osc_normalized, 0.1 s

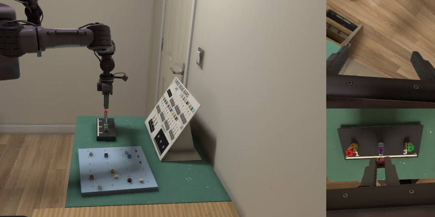R 531 -76 143, 0 0 -100, -42 -91 0, 13. L 350 374 320, 0 0 -100, 0 100 0, 110. Base. Camera -267 -1477 764, 59 72 -36, 79 -61 8

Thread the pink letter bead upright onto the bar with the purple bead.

[0.001, 0.001, -0.025, -0.001, 0.001, -0.015, 1.00, 0.000, 0.000, 0.000, 0.000, 0.000, 0.000, -1.00, 0.000, 0.000, 0.000]
